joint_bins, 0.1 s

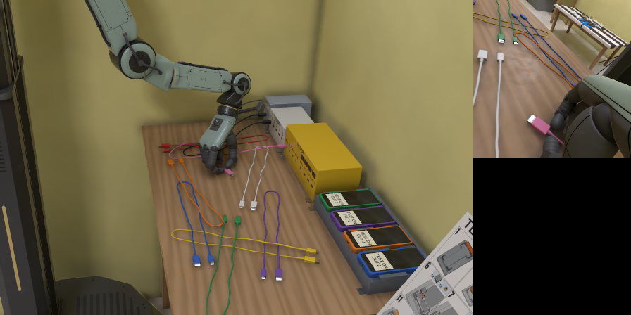R joints -17 15 59 -20 -104 167, 471 21 -2, 17 -14 -98, -82 -57 -7, 3, tips 22 40 129, 24 73 130, 8 52 90, -13 48 80. Torso joints 820. Base. Camera 158 -1333 830, 22 84 -49, 97 -22 5

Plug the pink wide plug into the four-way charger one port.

128 128 128 128 128 128 0 128 131 128 128 125 128 128 128 128 128 128 128 128 128 128 128
